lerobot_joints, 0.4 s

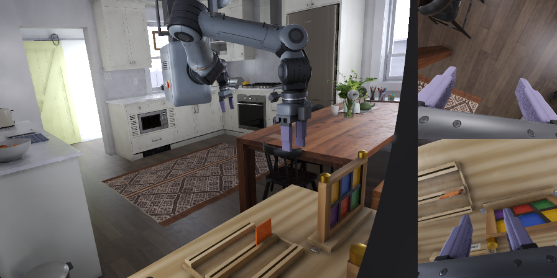R joints 47 128 -66 110 -70 19 151, 159 -661 275, 0 -1 -100, 94 34 0, 50. L joints -15 105 6 131 -66 5 -97, 347 388 219, 10 -9 -99, -79 -61 -2, 94. Torso joints 597. Base. Camera -281 -1336 520, 26 93 -26, 95 -29 -8
{"right_j1.pos": 47.3, "right_j2.pos": 128.3, "right_j3.pos": -65.7, "right_j4.pos": 110.0, "right_j5.pos": -70.4, "right_j6.pos": 19.0, "right_j7.pos": 150.6, "right_grip.pos": 53, "left_j1.pos": -14.9, "left_j2.pos": 105.2, "left_j3.pos": 6.0, "left_j4.pos": 130.8, "left_j5.pos": -65.6, "left_j6.pos": 5.0, "left_j7.pos": -97.2, "left_grip.pos": 100, "t1.pos": 597.5, "forward.pos": 0.0, "left.pos": 0.0, "turn_left.pos": 0.0}

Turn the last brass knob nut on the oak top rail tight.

{"right_j1.pos": 47.7, "right_j2.pos": 129.0, "right_j3.pos": -65.8, "right_j4.pos": 111.3, "right_j5.pos": -70.5, "right_j6.pos": 19.1, "right_j7.pos": 151.3, "right_grip.pos": 53, "left_j1.pos": -14.8, "left_j2.pos": 105.1, "left_j3.pos": 6.0, "left_j4.pos": 130.8, "left_j5.pos": -65.7, "left_j6.pos": 5.0, "left_j7.pos": -97.3, "left_grip.pos": 100, "t1.pos": 597.5, "forward.pos": -0.1, "left.pos": -0.2, "turn_left.pos": 0.0}
